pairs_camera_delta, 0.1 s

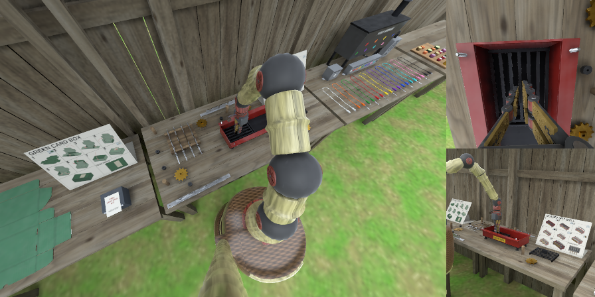R 103 -122 1013, 0 46 89, -45 -79 41, 8. Base. Camera 918, 0 -47 -88

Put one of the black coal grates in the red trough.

position x=+0 y=+1 z=+1 grip=-8
